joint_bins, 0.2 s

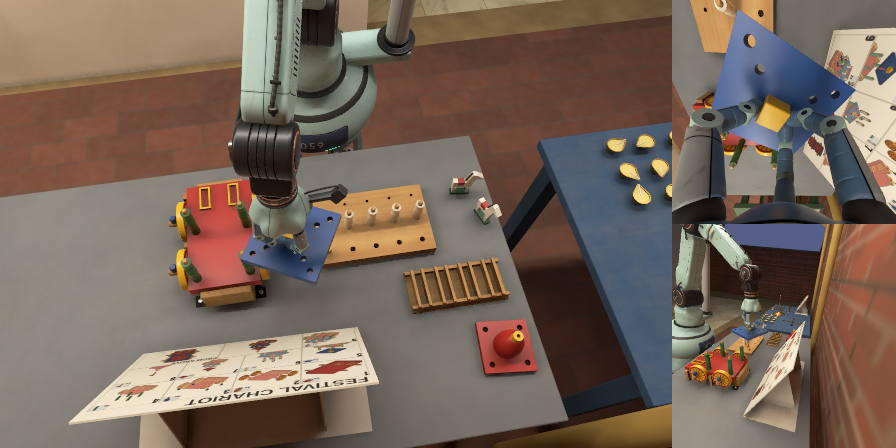R joints 13 9 110 3 52 12, 407 -94 218, 1 0 -100, 89 -46 1, 18, tips 0 -34 146, 6 6 143, -6 6 143. Torso joints 261. Base. Camera 777 -63 968, -45 6 -89, 15 99 -1

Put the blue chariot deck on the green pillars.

155 124 130 133 131 63 5 128 128 128 128 128 128 128 128 128 128 128 128 128
